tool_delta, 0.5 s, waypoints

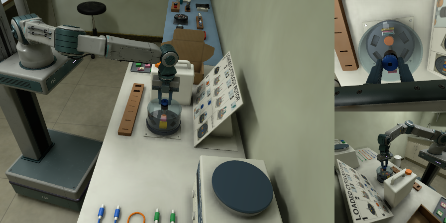R 30 709 900, 0 100 0, 100 0 -7, 31. Base. Camera 857, 4 65 76, 100 -6 0

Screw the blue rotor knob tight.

R501499500500500632469 B500500500
